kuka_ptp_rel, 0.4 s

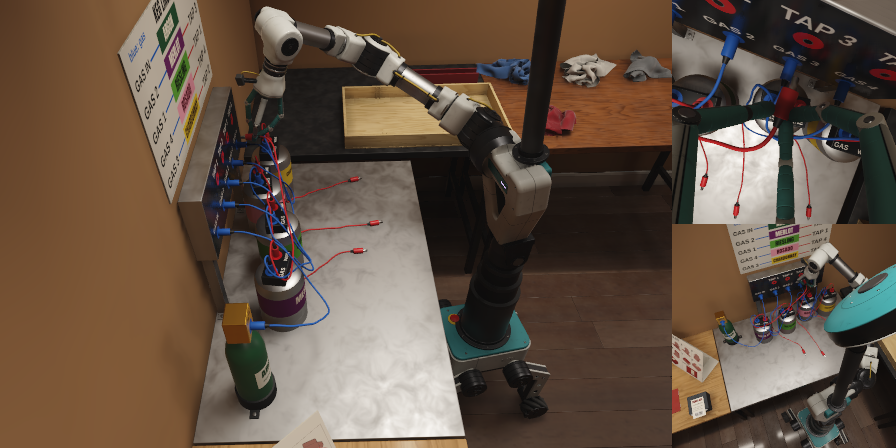R joints 127 40 -87 65 -91 102 -47, 705 -267 383, 34 -6 -94, -31 -95 -5, 10, tips 0 -16 198, 6 8 197, -6 6 197. Torso joints 241. Base. Camera 689 916 1181, -12 -70 -70, -98 19 -2

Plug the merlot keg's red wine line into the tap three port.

PTP_REL {A1 -0.26, A2 -0.42, A3 0.05, A4 -1.19, A5 -0.09, A6 -0.22, A7 -1.05}
GRIP(0.0)
SET_thumb({thumb_x 0.0, thumb_y -2.8, thumb_z 1.5})
SET_index({index_x 3.8, index_y 1.9, index_z 1.9})
SET_middle({middle_x -3.8, middle_y 2.1, middle_z 2.5})
